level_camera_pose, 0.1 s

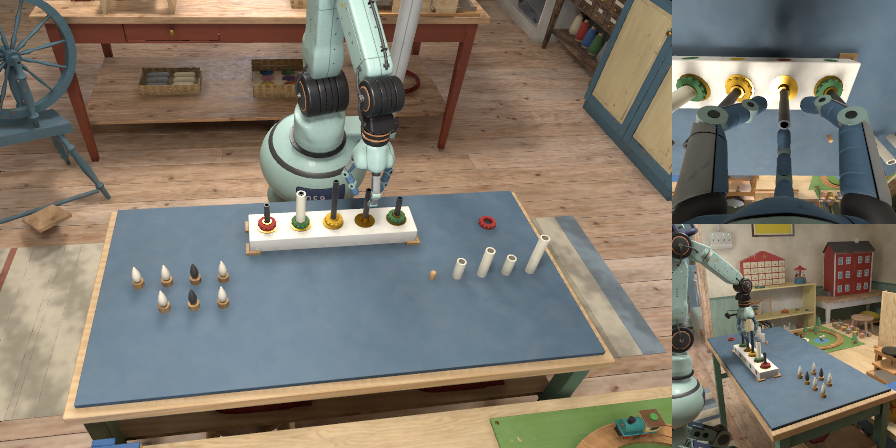R 124 775 920, 1 100 -1, 94 -1 -35, 44, tips 0 -30 147, 26 15 146, -26 15 147. Base. Camera 913, 4 69 72, 100 -6 0
R531694480501600499594499465044t500500500i500500500m500500500 B500500500

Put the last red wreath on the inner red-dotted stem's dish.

R534685480500600499594499465057t500493500i506503500m494503500
